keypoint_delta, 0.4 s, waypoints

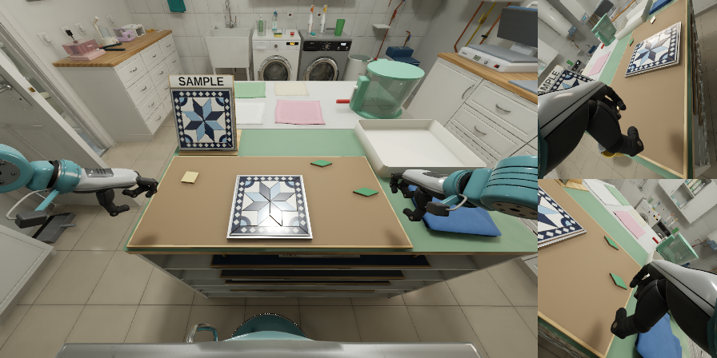R 331 385 256, 0 100 0, -1 0 100, 30, tips 16 16 107, 16 78 107, 6 44 74. L -331 386 256, 0 100 0, -71 0 -70, 24, tips 17 -20 107, 16 -74 108, 7 -43 74. Base. Head 0 49. Camera 509, 0 75 66, 100 0 0

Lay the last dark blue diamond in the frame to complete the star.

done
